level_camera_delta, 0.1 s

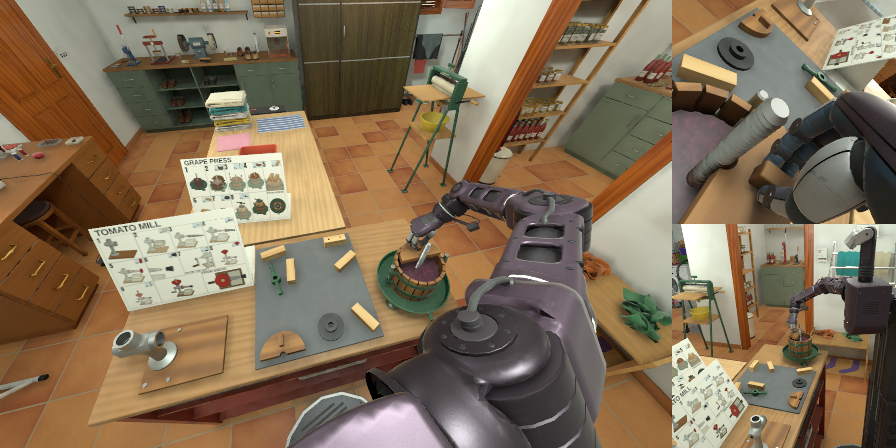R 259 571 432, 0 100 -2, -97 0 -22, 9, tips 13 28 104, 20 49 105, 5 49 105, -8 36 47, -18 35 43. Base. Camera 1614, 0 74 67, 100 0 0

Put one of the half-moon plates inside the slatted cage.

R501514498499501500491t503522491i498489496m499491495r500500500l500500500 B500500500
